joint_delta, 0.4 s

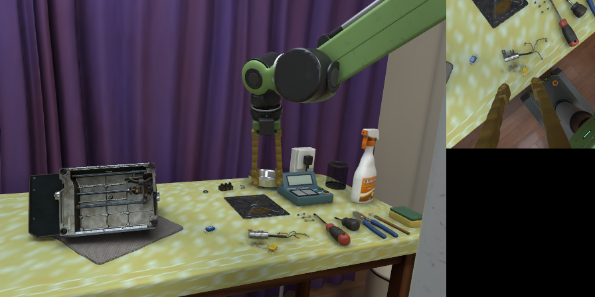R joints -27 -5 124 -16 85 54, 485 146 201, 19 -20 -96, -45 -89 10, 38. Torso joints 127. Camera -254 566 461, 90 -37 -22, -37 -93 6

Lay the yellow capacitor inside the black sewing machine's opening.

R459600695389496736492
